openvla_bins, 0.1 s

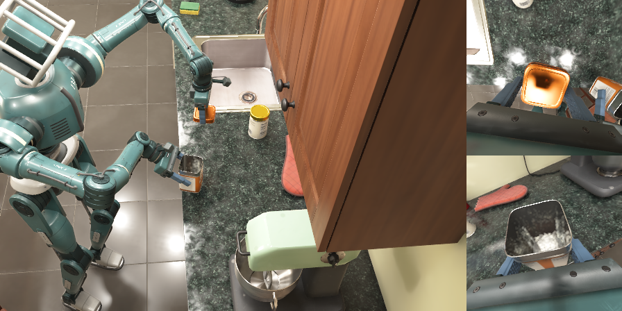R -151 62 1762, 78 50 37, -17 75 -64, 74. L -105 -158 1842, 0 65 76, -9 76 -65, 81. Camera 1498, 5 -65 -76

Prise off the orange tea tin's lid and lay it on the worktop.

130 143 118 126 131 132 147 127 129 142 128 128 128 166
